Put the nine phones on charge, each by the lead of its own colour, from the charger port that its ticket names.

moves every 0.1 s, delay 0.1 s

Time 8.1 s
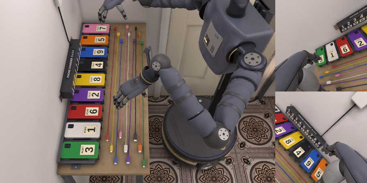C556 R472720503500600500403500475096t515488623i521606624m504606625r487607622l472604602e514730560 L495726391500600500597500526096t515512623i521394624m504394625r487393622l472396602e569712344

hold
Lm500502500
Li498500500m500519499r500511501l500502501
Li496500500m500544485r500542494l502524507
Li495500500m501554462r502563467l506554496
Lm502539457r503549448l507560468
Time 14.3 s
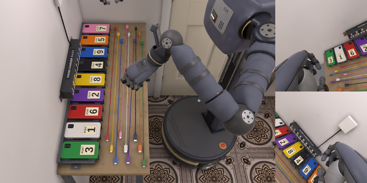C556 R473690492500600500405500469011t517529606i517565608m506543574r490540566l478539559e512695559 L502696385500600500595500531010t518471606i518435608m506457574r490460566l479461560e577680341

B501500555
R501499499 L501500499 B501500562
B501500568
B501500572
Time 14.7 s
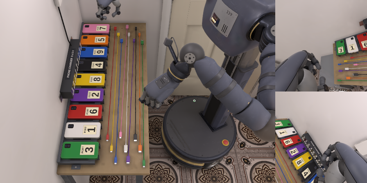C556 R471690466500600500412500453011t517528606i517566608m506543574r490540566l478539559e499695541 L519696366500600500588500547011t518471606i517435608m506457574r490460566l479461560e599680336

R501500499 B501500575
B501500578
L501500500 B501500579
B502500578
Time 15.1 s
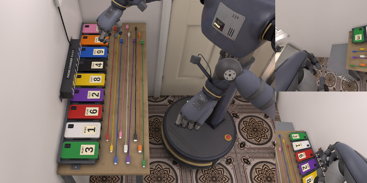C556 R477690432500600500425501433011t517528606i517566608m506543574r490540566l478539559e486695512 L546696346500600500575500566011t518471606i517435608m506457574r490460566l479461560e630680336

B502500575
B501500572
B501500567
B501500560
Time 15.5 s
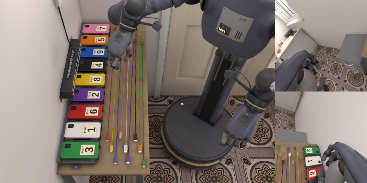C556 R489690402500600501442501418011t517528606i517566608m506543574r490540566l478539559e480695481 L576696334500600500558500582011t518471606i517435608m506457574r490460566l479461560e661680343

L499499501 B501500552
R499499501 B501500544
B500500535
R498500501 B500500525
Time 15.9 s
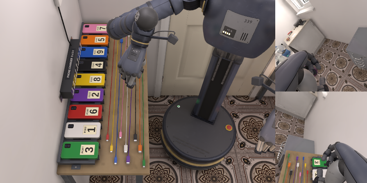C556 R501690384500600501456500410011t517528606i517566608m506543574r490540566l478539559e480695459 L597696329500600500545500589011t518471606i517435608m506457574r490460566l479461560e681680352

R499500502 L499500501 B500500515
R499500502 L498500501
hold
hold
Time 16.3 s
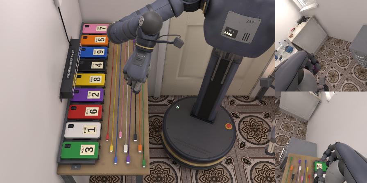C556 R504690380500600501459500409011t517528606i517566608m506543574r490540566l478539559e481695452 L603696329500600500541500591011t518471606i517435608m506457574r490460566l479461560e687680356

hold
hold
R504506501e498498505 L503506502
R508514501e495496511 L505513504
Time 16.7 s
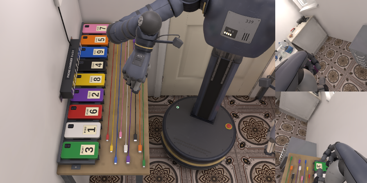C556 R504690380500600500459500409011t517528606i517566608m506543574r490540566l478539559e481695453 L602696329500600500541500591011t518471606i517435608m506457574r490460566l479461560e687680356

R514525502e494495515 L508522508
R519533503e497504514 L511529511
R522539504e502515511 L514535511
R524541504 L515537512
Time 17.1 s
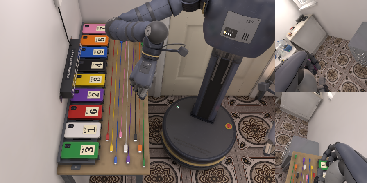C556 R511703381500600501459500409011t517528606i517566608m506543574r490540566l478539559e479694458 L606707333500600500541500591011t518471606i517435608m506457574r490460566l479461560e692684359

R525542503 L514538512
R524542503 L514538512
R523542504 L514537513
R524542504 L514537513
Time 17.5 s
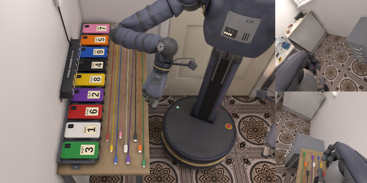C556 R521721382500600500459500409011t517528606i517566608m506543574r490540566l478539559e482704461 L613724338500600500541500591011t518471606i517435608m506457574r490460566l479461560e702689366

R524542504 L514537512
R524541503 L514537512
R523540503 L514536511
R520537503 L512533511
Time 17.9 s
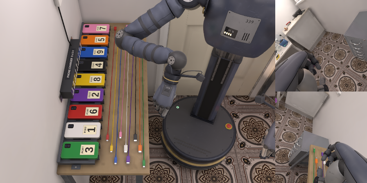C556 R532740384500600500459500409011t517528606i517566608m506543574r490540566l478539559e487714462 L619740343500600500541500591011t518471606i517435608m506457574r490460566l479461560e709692373

R515527503 L509525508
R510517502e505506501 L506516505
R505509501 L503507503
L501502501
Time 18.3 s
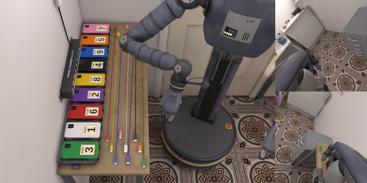C556 R538750385500600500459500409011t517528606i517566608m506543574r490540566l478539559e492720463 L622750346500600500541500591011t518471606i517435608m506457574r490460566l479461560e713694377

hold
hold
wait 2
R500500500499500500500e510513505
Re522527511
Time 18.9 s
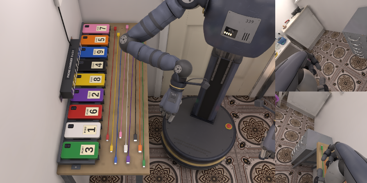C556 R538751385500600500459500409011t517528606i517566608m506543574r490540566l478539559e492720463 L622750346500600500541500591011t518471606i517435608m506457574r490460566l479461560e713694378

R500500500e528531511
Re531529509
Re534528509
Re537527508
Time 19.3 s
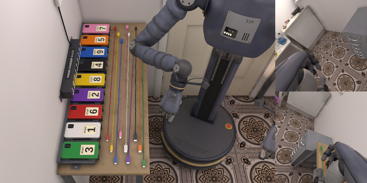C556 R538750385500600500459500409011t517528606i517566608m506543574r490540566l478539559e503732468 L622750346500600500541500591011t518471606i517435608m506457574r490460566l479461560e713694378

Re540525507
Re542523505
R500500501e531515503 Le500497498
Re514506501
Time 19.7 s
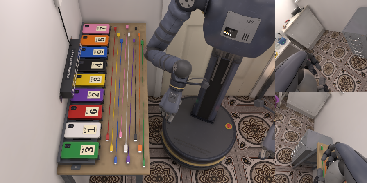C556 R538751385501600500459500409011t517528606i517566608m506543574r490540566l478539559e520743471 L622750346500600500541500591011t518471606i517435608m506457574r490460566l479461560e713694378

hold
hold
B503500500
B514500500
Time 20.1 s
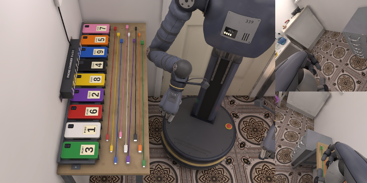C556 R538751385500600500459500409011t517528606i517566608m506543574r490540566l478539559e524745471 L622750346500600500541500591011t518471606i517435608m506457574r490460566l479461560e713693377

B529500500
B543500501
B551500501
B553500500
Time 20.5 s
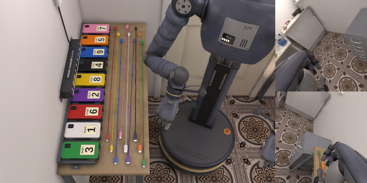C556 R532750372500600499459499409011t517528606i517566608m506543574r490540566l478539559e519745461 L617750334500600500541500591011t518471606i517435608m506457574r490460566l479461560e709693367

B547500500
B537500500
B522500500
B507500499
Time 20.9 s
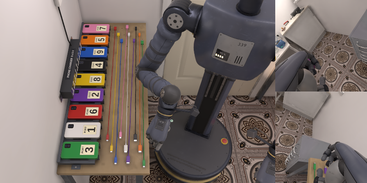C556 R524751354500600500459500409011t517528606i517566608m506543574r490540566l478539559e510745442 L609750315500600500541500591011t518471606i517435608m506457574r490460566l479461560e700693348

B500500494
B499500485
B499500476
L497501498 B500500467
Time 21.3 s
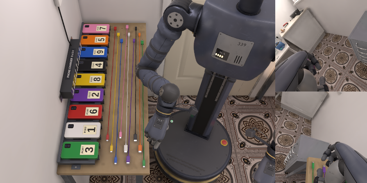C556 R522750357500600499456499410011t517528606i517566608m506543574r490540566l478539559e510745442 L606750316500600500544500590011t518471606i517435608m506457574r490460566l479461560e698693344

R498501499 B501500460
B500500453
R500500502 B500500446
L500499502 B500500440
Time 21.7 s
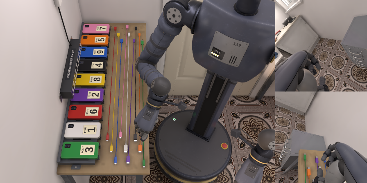C556 R511751367500600500445500416011t517528606i517566608m506543574r490540566l478539559e510745453 L588750315500600500555500584011t518471606i517435608m506457574r490460566l479461560e685693333

R499500501500501500500 B500500434
B500500430
L499500500 B500500426
B500500423
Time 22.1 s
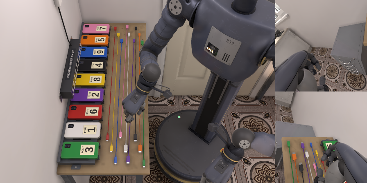C556 R498751387500600500429500430011t517528606i517566608m506543574r490540566l478539559e515745470 L563750320500600500571500570011t518471606i517435608m506457574r490460566l479461560e662693318

B500500420
B500500419
B500500418
B500500419
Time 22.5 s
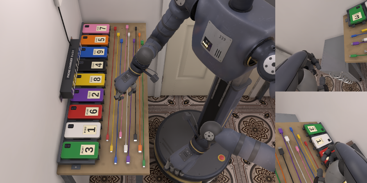C556 R488751413500600500414500449011t517528606i517566608m506543574r490540566l478539559e524745490 L535750333500600500586500551011t518471606i517435608m506457574r490460566l479461560e631694307

B500500421
B500500423
B500500426
B500500430
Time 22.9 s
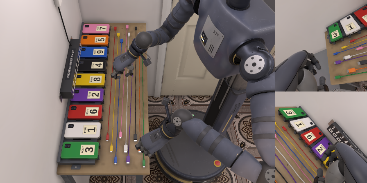C556 R484751441500600500404500472011t517528606i517566608m506543574r490540566l478539559e538745506 L511750352500600500596500529011t518471606i517435608m506457574r490460566l479461560e597694303

B500500435
B500500441
B500500448
B500500455
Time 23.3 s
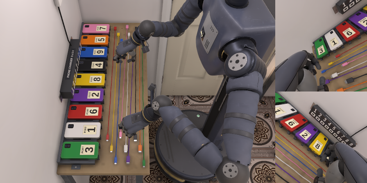C556 R486751463500600500400500491011t517528606i517566608m506543574r490540566l478539559e553745517 L495750370500600500600500510011t518471606i517435608m506457574r490460566l479461560e570694306

R500500499 L501500499 B500500462
B500500469
B500500477
B500500486
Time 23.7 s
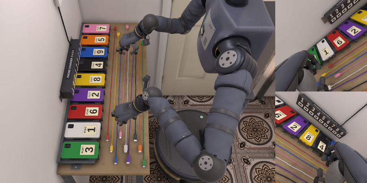C556 R489751475500600500400500502011t517528606i517566608m506543574r490540566l478539559e563745522 L488750382500600500600500499011t518471606i517435608m506457574r490460566l479461560e554693311

R500499499500499500500 L501500499
hold
L500500499
hold
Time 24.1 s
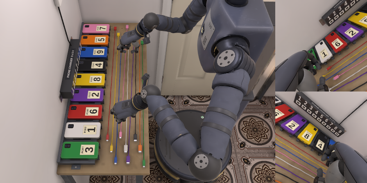C556 R490751476500600500400500502011t517528606i517566608m506543574r490540566l478539559e564745523 L487750384500600500600500497011t518471606i517435608m506457574r490460566l479461560e551693312

hold
hold
R501502507t500505500i500495500 L501503494499500500500t500495500i501505500
R502504516 L502507487498500500500
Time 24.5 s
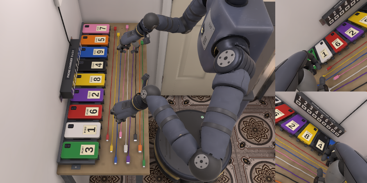C556 R490751477500600500400500502011t517528606i517566608m506543574r490540566l478539559e564745523 L487750383500600500600500497010t518471606i517435608m506457574r490460566l479461560e551693312

R503506527i501495500 L503512478497500500500i501505500
R503509537i500497500 L504517471496500500500i500503500
R504513543t500501500 L505523468495500500500
R504515544t500502500 L505526468495500500500t500501500
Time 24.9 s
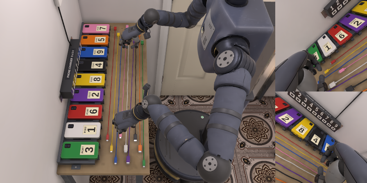C556 R491754490500600500400500502004t517533606i518560608m506543574r490540566l478539559e571743531 L489756372500600495600500497003t518466606i518440608m506457574r490460566l479461560e556690309

R503517544t500503498i501494498m500500499r500500499l500501499 L504528467496500500500t500497498i501506497m500500499r500500499l500500499
R503519543t500501500i500499500m500500501r500500499l501500500 L504529468496500500500t500499500i500501500m500499500r499500500l501500500
R504520543t501504498i501495498m500500499l501500499 L504529470496500501500t500496498i500504498m500500499r500500499l500500499
R504521543t500499501i500502501m500500501r500500501l500500501 L503527474496500501500t500500501i500497501m500500501r500500501l501500500
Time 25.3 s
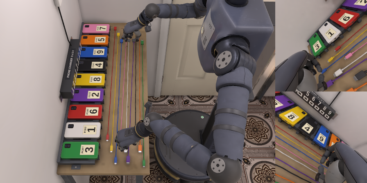C556 R493762509500600500400500502000t518536606i518557607m506543574r490540565l479539559e584737544 L490769358500599488600500497000t518465605i519443607m506456574r490460566l479461559e562688306

R503521543 L503520480497499500500i500498501
R503522542 L502513487498499500500
R503522540 L500506494
R503520536 L500502499
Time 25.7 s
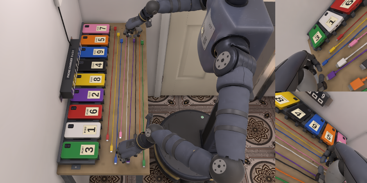C556 R494772528500600500400500502001t518535606i519559608m506543574r490540566l478539560e594729552 L491777350500599484600500498000t518464606i519442608m506456575r490460566l479461559e564688306

R503515528
R502511518
R501505508
R500501502
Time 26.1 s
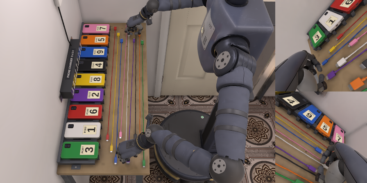C556 R495778538500600499400500502001t517535606i519559608m506543574r490540566l478539560e598725556 L491777350500599484600500498000t518464606i519442608m506456575r490460566l479461559e564688306

hold
hold
R500504497500499500500 L500504503500501500500t500507502i499493500
R500509493 L500508505
R500514490500499499500 L500513508t500505500
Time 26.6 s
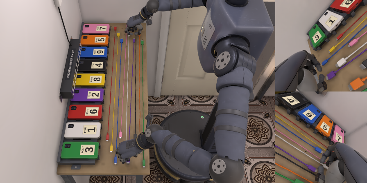C556 R495778538500600500400500502001t517535606i519559608m506543574r490540566l478539560e598725556 L491778351500599484600500497003t518466607i518440608m506456575r490460566l479461559e564689306

R500516488 L500517509500501500500
R500513490501499500500 L500517508
R500510493 L501515506
R500506496 L501512504
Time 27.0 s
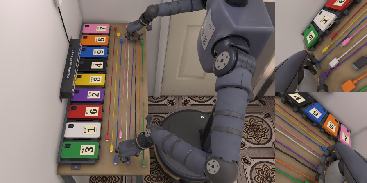C556 R495784534501600500400501500001t517535606i519559608m506543574r490540566l478539560e597729552 L491784354500599484600500496010t518471607i518435608m506456575r490460566l479461559e562694308

L500509502
R500502500 L500505502e496502502
R500504500 L500502503
hold
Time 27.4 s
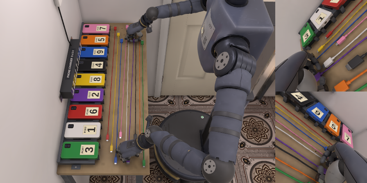C556 R495786533500600501400500500001t517535606i519559608m506543574r490540566l478539560e597730551 L492789355500599484600500496010t518471607i518435608m506456575r490460566l479461559e561697310

hold
Lt500496500i500504500
Lt500495500i500505500
Li501505500
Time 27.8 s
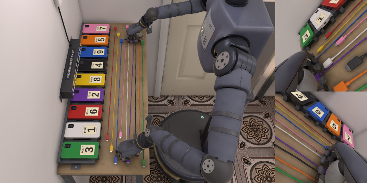C556 R495787533500600500400500500001t517535606i519559608m506543574r490540566l478539560e597730551 L491789356499599484600500496009t518470607i518436608m506456575r490460566l479461559e560697310

hold
Lt500499500i500502500
Lt500502499i500502499
Lt500495496i501508496m500500498r500500498l500500499
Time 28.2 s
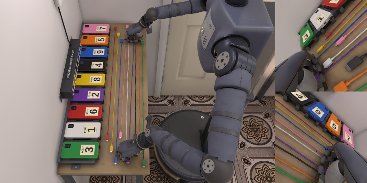C556 R495787533500600501400500500001t517535606i519559608m506543574r490540566l478539560e597730551 L491789356499599484600500496002t518466607i518441608m506457575r490460566l479461559e560697310

Lt500499499i500502499m500500499r500500499l499500500
Lt501493497i501506497m500500498r500500498l500500498
R500501501 Lt500501502i499496502m500500501r500500501l500500501
R500503500
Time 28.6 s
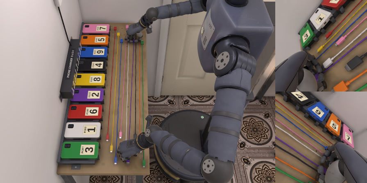C556 R495787533500600501400500500001t517535606i519559608m506543574r490540566l478539560e597730551 L491789356499599484600500496000t518462604i519446605m506457573r490460565l479461558e560697310

R500505500 L500501500
R500506500 L500502500
R500506500 L501503500
R500506500 L501504500t500501500
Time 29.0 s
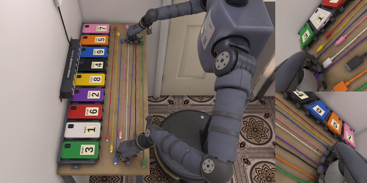C556 R495789533500600500400500500001t517535606i519559608m506543574r490540566l478539560e597730550 L491789356499599484600500496000t518464606i518441608m506457574r490460566l479461560e560698310

R501505500 L500503500
R500506500 L500503501
hold
R500505500t500500502i499500500 Li500499501
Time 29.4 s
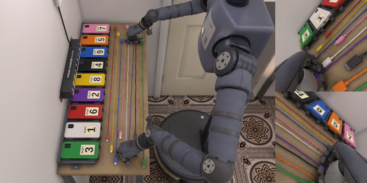C556 R495790533500600501400500500001t517535605i519559608m506543574r490540566l478539560e597731550 L491789356499599484600501496001t518465606i518441607m506457574r490460566l479461560e560698310

Rt500499502i500496500 L500503501t500496500i500503501
Rt500499501i500495500 Li500504501
Ri501495500
Ri501495500 Li501504501
